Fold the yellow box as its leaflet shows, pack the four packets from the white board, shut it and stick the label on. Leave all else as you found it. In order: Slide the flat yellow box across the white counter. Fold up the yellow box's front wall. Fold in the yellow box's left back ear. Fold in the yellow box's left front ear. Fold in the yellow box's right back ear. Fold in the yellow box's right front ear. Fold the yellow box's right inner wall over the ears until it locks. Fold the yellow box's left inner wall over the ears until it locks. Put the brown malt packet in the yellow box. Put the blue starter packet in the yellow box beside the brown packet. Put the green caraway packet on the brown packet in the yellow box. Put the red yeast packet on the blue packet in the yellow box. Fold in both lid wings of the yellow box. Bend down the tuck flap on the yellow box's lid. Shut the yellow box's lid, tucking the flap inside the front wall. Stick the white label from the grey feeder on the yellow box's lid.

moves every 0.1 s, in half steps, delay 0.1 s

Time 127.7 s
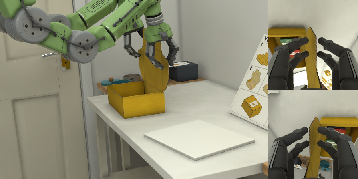C513 R523563640517596523405522477011t519485645i518512644m482512644r482488645e455537586 L504563707526596491592478533015t519517646i518485646m482486645r482515645e424529676

Rt500501502i500500502m500500502r500501502 Lt500497501i500502501m500502501r500498501
Rt500503501i500497501m500497501r500504501 Lt500496500i500504500m500504500r500496500
Rt500505500i500496500m500496500r500505500 Lt500495500i500504500m500504500r500496500
Rt500506500i500495500m500495500r500505500 Lt500495500i500505500m500504500r500496500
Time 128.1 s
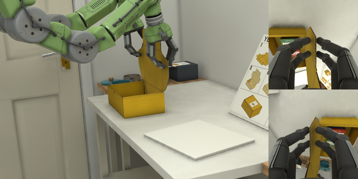C513 R523563640517596523405522477008t519488647i518511647m482511647r482490647e455537586 L504563707526596491592478533009t519513647i518488646m482488646r482512646e424529676

Rt500505500i500495500m500495500r500506500 Lt500495500i500504500m500504500r500496500
Rt500505500i500495500m500495500r500501500 Lt500495500i500505500m500504500r500496500
Rt500504498i500494498m500494498r500507497 Lt499500500i500501500m500499500r500496500
Rt500510494i500485492m500485492r500517491 Lt500498499i500502499m500502499r500499499
